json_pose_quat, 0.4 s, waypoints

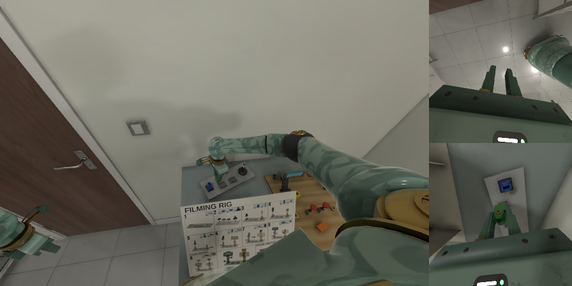R 478 -227 993, 0 -1 -100, 100 6 0, 24. L 457 447 979, 1 -1 -100, -64 -77 0, 22. Base. Camera 93 -34 1606, 68 -31 -67, -41 -91 0
{"right": {"position": [0.478, -0.227, 0.993], "rotation": [0.003, 0.686, 0.728, -0.005], "gripper": 0.024}, "left": {"position": [0.457, 0.447, 0.979], "rotation": [0.001, 0.940, -0.342, 0.004], "gripper": 0.022}, "base": [0.000, 0.000, 0.000]}

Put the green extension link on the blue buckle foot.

{"right": {"position": [0.504, -0.193, 0.979], "rotation": [0.005, 0.677, 0.736, -0.005], "gripper": 0.000}}
